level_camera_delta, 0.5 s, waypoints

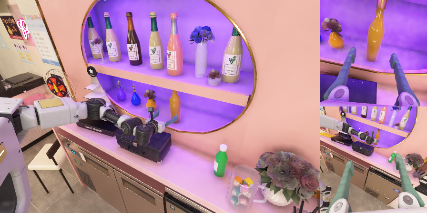R -187 430 100, 21 21 96, 92 -38 -12, 124. L -4 612 836, 45 23 86, 89 0 -46, 104. Camera 843, -4 55 84, 100 7 0

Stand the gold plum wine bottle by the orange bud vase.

done
